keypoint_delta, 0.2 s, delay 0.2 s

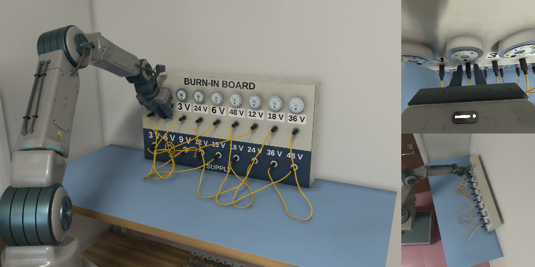R -131 351 1394, 30 77 56, 88 0 -47, 26. Base. Camera 545, -1 29 96, 100 2 0

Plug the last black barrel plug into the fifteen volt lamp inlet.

R486467456500499500500499500
